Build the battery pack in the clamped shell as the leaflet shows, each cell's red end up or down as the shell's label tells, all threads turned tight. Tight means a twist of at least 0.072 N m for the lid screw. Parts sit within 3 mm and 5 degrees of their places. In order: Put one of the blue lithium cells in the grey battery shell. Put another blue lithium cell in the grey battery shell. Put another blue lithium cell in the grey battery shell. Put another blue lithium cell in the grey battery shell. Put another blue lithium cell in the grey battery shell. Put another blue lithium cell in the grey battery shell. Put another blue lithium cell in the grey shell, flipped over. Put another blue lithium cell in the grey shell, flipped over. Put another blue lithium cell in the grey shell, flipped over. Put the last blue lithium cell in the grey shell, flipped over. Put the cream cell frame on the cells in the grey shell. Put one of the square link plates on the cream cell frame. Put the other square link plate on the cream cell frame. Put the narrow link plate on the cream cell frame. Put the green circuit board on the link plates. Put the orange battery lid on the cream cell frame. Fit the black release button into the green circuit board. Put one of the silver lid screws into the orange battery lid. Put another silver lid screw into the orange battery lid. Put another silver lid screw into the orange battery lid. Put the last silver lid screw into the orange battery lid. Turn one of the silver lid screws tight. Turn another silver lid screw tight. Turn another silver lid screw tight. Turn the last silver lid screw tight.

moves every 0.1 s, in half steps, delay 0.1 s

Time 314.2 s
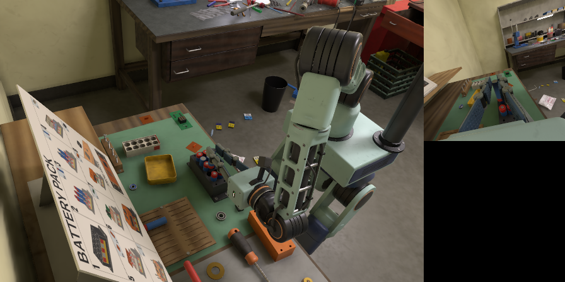C542 R519659418448512584585500553017e557568387

hold
hold
R499502503
R499506503497502499500
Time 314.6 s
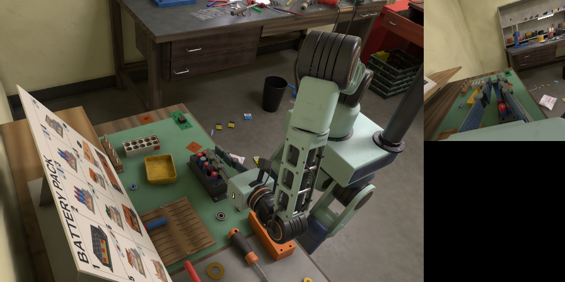C542 R519660418448512584585500553017e557568387

R501512502
R500516500500500500500
R500524500
R500530500
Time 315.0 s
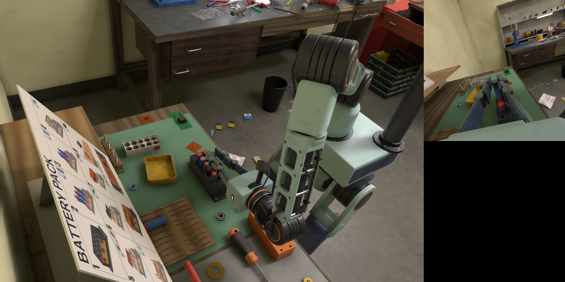C542 R519663418448513585585500552017e556571386

R500526500
R500520500
R500514500
R500510500
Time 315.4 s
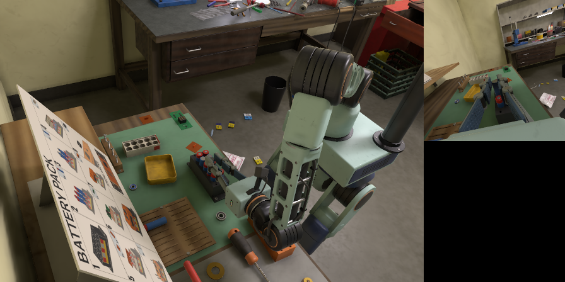C542 R519668418448513585585500552017e555575384

hold
R500502500
hold
hold
R500508500
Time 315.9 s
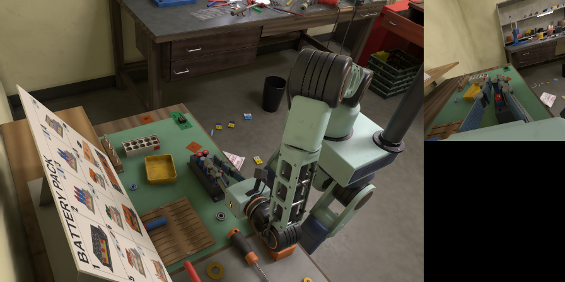C542 R519669418448513585585500552017e555576384

R500518500
R500522500
R500520500
R500512500
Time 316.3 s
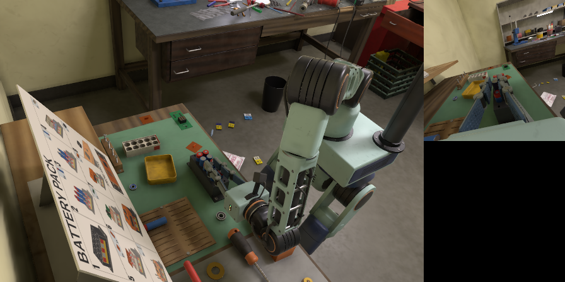C542 R519673418448513585585500552017e554579382

hold
hold
R500500500500500500510
R500500500500500500507
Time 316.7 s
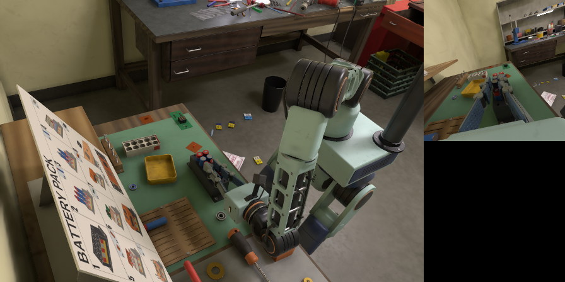C542 R519673418448513585585500552019e554580382

hold
hold
hold
hold
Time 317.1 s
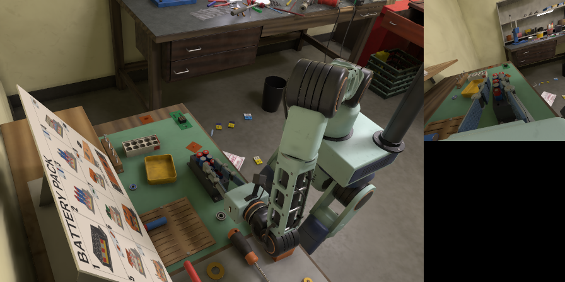C542 R519673418448513585585500552024e554580382

R500488500
R499474498498502501496
R497458495492506503500
R489450490483512504500
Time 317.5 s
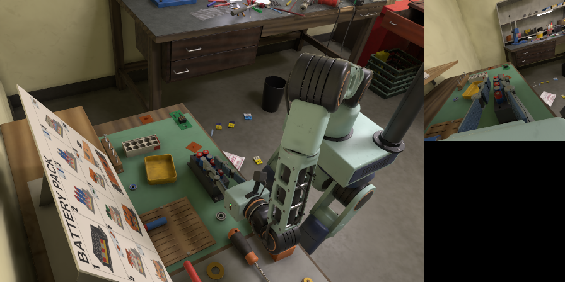C542 R518668418450515585586502551020e555574384

R481472481468524509500
R473500472454534513500
R467516467449540513500
R467522467446540513500
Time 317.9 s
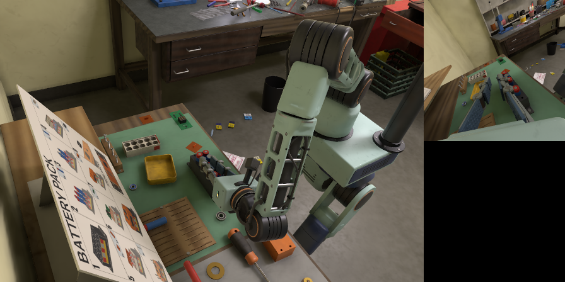C542 R513666412468538587594521526020e552565394

R468524468445540514500e472474553
R469522466446540516500
R467522467446540516500
R467522464445540514500
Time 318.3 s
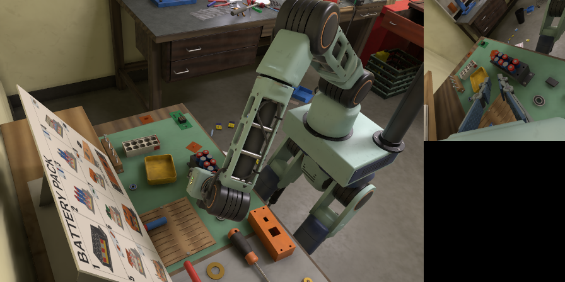C542 R506671405486568572593534486020e547559405

R469522466445540514500
R466522465445538514500
R466522465445538514500
R466520465445540514500
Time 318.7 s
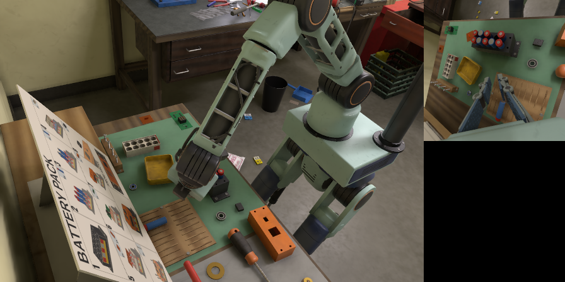C542 R500676398495591542580528447020e545553417

R466520465445540514500
R470520467448538514500
R473516472454532513500
R479514478463526509500
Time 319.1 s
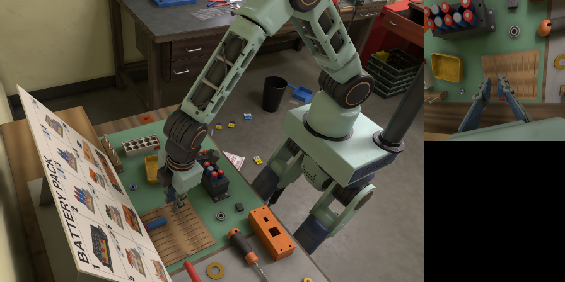C542 R493680390493600507559510420020e544550428

R485510484474518507500
R492506491483510504500
R498502497
R498502501498502501500
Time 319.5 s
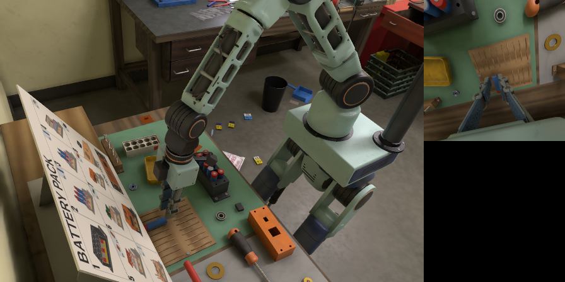C542 R491682388490599494550500414020e543549432

hold
R502500499500500500500
R500502500
R500508500
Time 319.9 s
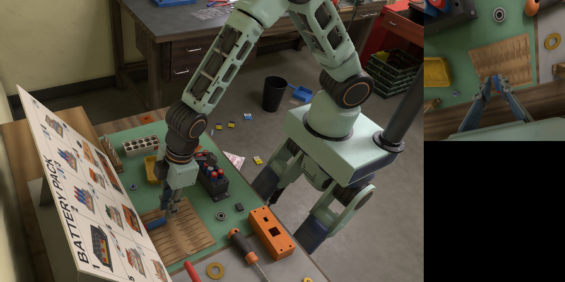C542 R491682388489599494550500413020e543549432

R499518498
R501528497
R499534498
R500530500
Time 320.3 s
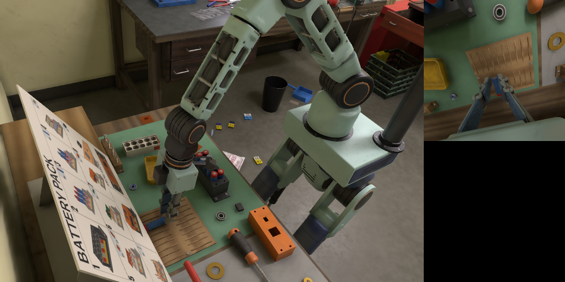C542 R490688387490599494550500413020e540552430

R500520500
hold
R500504500
hold
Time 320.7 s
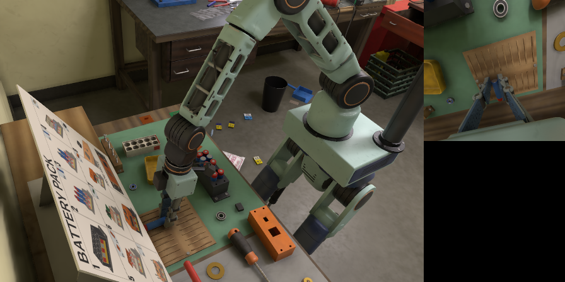C542 R490690387489599494550500414020e539553429

R500500500500500500489
hold
hold
hold
hold
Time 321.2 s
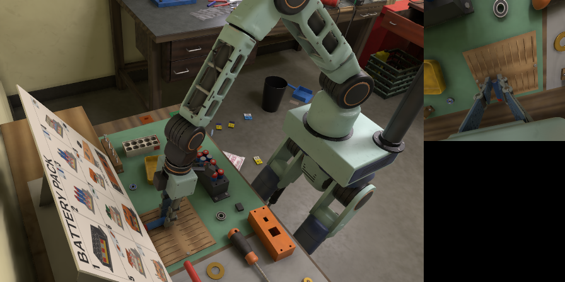C542 R490690387490599494550500414017e539553429

hold
R500488500
R503474501502498499500
R510464508511492498500
R517460515523484495500
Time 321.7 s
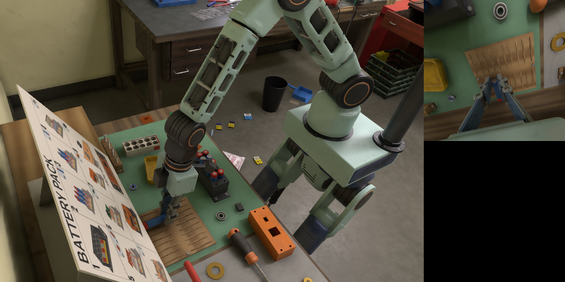C542 R491686388490599496552502415017e542551429

R528460525538472490500
R537464536550464485500e512502464
R539466539555460486500e510508456
R539464539555460486500
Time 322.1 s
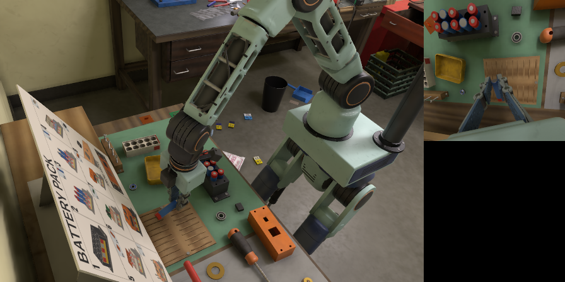C542 R498677395496596527572521434017e545550423

R540462541558458487500
R540462541560458486500
R540462541560458486500
R540462541557460485500
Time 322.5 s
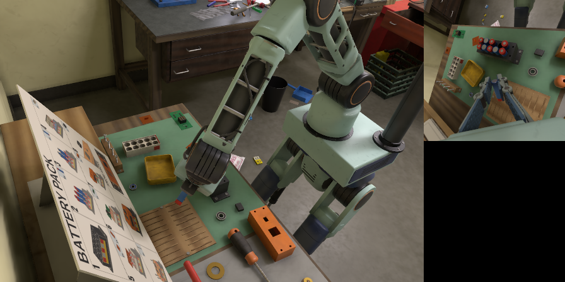C542 R506669404490578562590534472017e549553411

R540464541557460485500
R539462539557460485500
R539462539557460485500
R539462539558458487500
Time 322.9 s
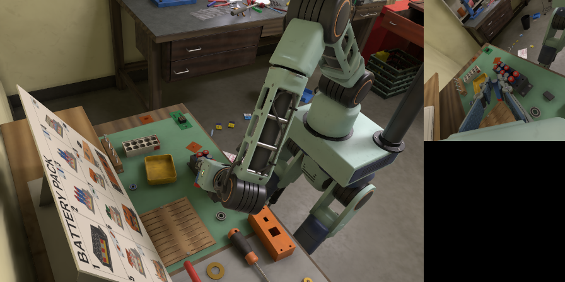C542 R515660412474549583595527514017e554556402

R538462537556458488500
R536466534552462486500
R530490528545470488500
R523516521532478491500
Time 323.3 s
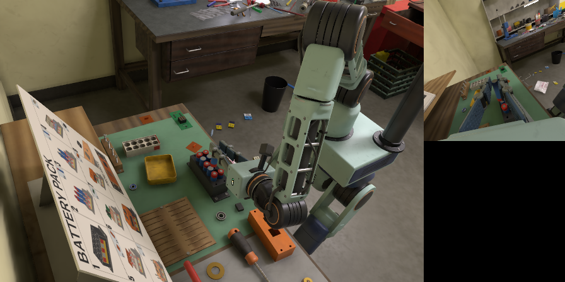C542 R521654419454522586589508545017e558558395

R511530510517488496500
R503528505506496498500
R501518502
hold
